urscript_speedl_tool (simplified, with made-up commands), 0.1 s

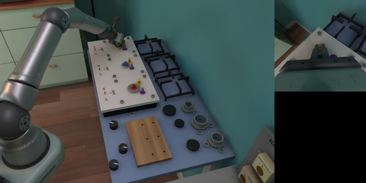R -93 773 1235, 37 70 61, 86 -1 -51, 11. Base. Camera 854, 0 69 72, 100 0 0

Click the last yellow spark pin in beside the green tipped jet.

speedl(in_tool([-0.018, -0.006, 0.020, 0.00, 0.00, 0.00]), a=5)
rq_move(254)
set_base([0.000, 0.000, 0.00])
